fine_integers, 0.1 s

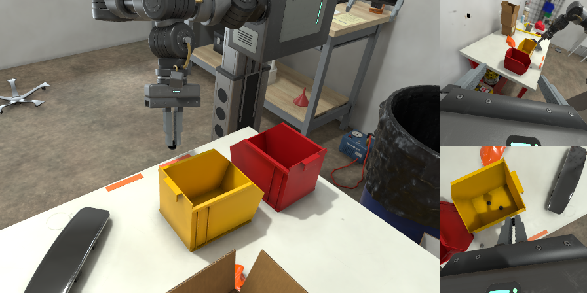R 363 -680 188, 37 -23 -90, -28 -95 12, 7. L 372 -27 378, 33 -86 -38, -94 -35 -2, 110. Camera 922 -1061 687, -58 55 -60, 63 77 8
36341,-68025,18834,28735,-3802,5995,748,37214,-2675,37786,17933,-12615,12160,11000

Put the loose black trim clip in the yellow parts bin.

38201,-68055,19220,28673,-3851,5619,698,37253,-2672,37785,17931,-12614,12153,11000
